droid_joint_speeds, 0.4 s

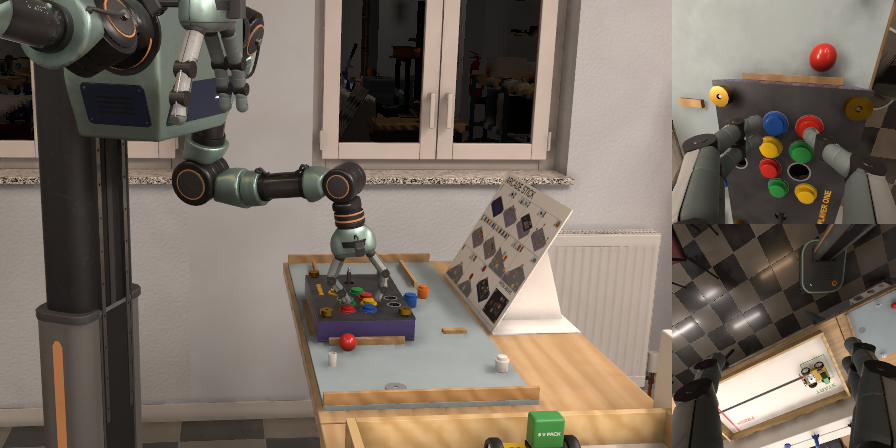R joints 28 98 125 -67 109 127, 326 -402 534, 0 0 -100, 0 100 0, 126, tips 0 -75 146, 12 74 147, -12 74 147. L joints -22 8 122 3 -91 29, 327 279 92, 15 7 -99, -89 -41 -17, 44, tips 0 30 144, 12 -31 146, -12 -31 147. Torso joints 907. Base. Camera 802 -1376 649, -30 93 -23, 95 31 2

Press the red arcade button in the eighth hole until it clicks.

[0.04, -0.05, 0.00, -0.02, 0.05, 0.02, 0.00, 0.000, 0.000, 0.000, 0.000, 0.000, 0.000, 0.000, 0.000, 0.000, 0.03, 0.05, 0.00, 0.06, -0.06, 0.04, 0.60, 0.000, 0.014, 0.000, 0.000, -0.010, 0.001, 0.000, -0.009, 0.000, -0.001, 0.000, 0.000, 0.000]
